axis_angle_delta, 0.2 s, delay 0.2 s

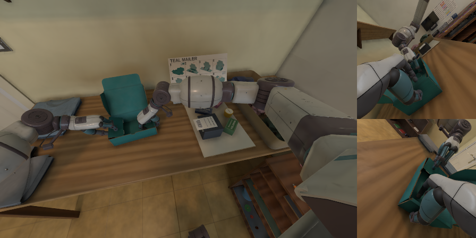R 679 -64 26, 16 -12 -98, 12 99 -10, 31, tips 21 24 153, 21 95 154, 9 56 79. L 698 140 74, 12 -41 -90, 15 91 -39, 15, tips 22 -33 152, 23 -83 153, 9 -54 88. Base. Camera 214 -32 591, 60 -27 -75, -42 -91 0

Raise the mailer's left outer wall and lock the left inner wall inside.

right position: -0.1 -0.5 -1.9; rotation: -0.93 0.36 0.03 3.0; gripper: 1.6; thumb: 0.1 1.3 -0.2; index: 0.2 -1.2 -0.1; middle: 0.0 0.0 0.0
left position: 0.3 -0.2 -2.1; rotation: 0.98 -0.07 0.16 10.4; gripper: 1.2; thumb: 0.0 -0.3 0.1; index: 0.0 0.1 0.0; middle: 0.0 -0.1 -0.2
base: 0.0 0.0 0.0
